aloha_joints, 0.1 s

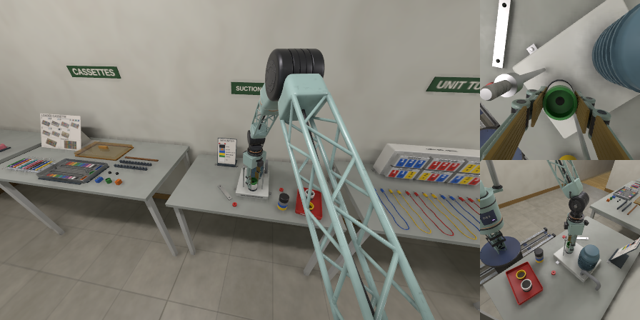R joints -18 53 89 0 38 -30, 859 267 88, 0 0 -100, 75 -67 0, 56. Torso joints 148. Camera 67 224 834, 80 13 -58, 16 -99 0
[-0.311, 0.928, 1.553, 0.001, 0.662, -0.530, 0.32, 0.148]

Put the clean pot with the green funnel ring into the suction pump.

[-0.311, 0.930, 1.555, 0.001, 0.658, -0.530, 0.40, 0.148]
